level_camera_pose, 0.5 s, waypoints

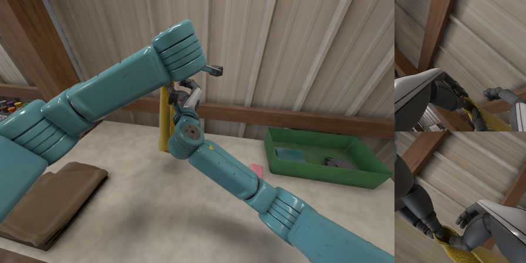R -67 177 473, -63 -21 75, 77 0 64, 30, tips 15 25 124, 21 69 125, 4 70 125. L -88 134 459, -26 77 58, 23 64 -73, 0, tips 14 -38 125, 23 -51 126, 4 -52 126. Base. Head -2 38. Camera 585, 0 62 79, 100 0 0
R483544368437479575577500564030t500500500i500500500m500500500 L478533365474577558523564427000t500500500i500500500m500500500 B500500500 E500500

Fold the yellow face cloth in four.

Ri500501500 Lt503484495i498509496m500505497
